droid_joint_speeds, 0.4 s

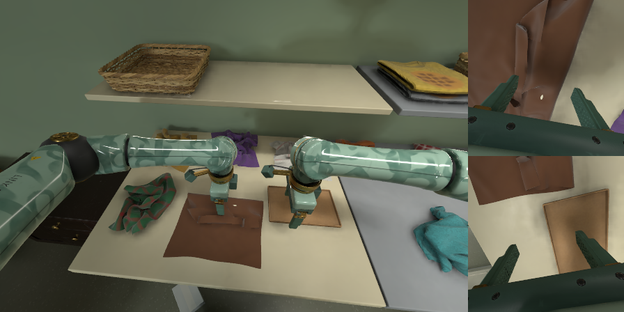R joints 83 35 -96 112 105 -98 17, 408 -129 929, 0 0 -100, 100 1 0, 90. L joints 79 22 -97 93 101 -93 11, 448 75 881, 0 0 -100, 100 0 0, 84. Torso joints 368. Base. Head 6 46. Camera 136 8 1406, 69 7 -72, 10 -100 0

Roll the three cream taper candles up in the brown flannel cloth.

[0.00, 0.00, 0.00, 0.00, 0.00, 0.00, 0.00, 0.18, -0.14, -0.03, -0.01, -0.12, -0.17, 0.12, -0.10, 0.24, 0.000, 0.000, 0.000, 0.000, 0.00, 0.00]
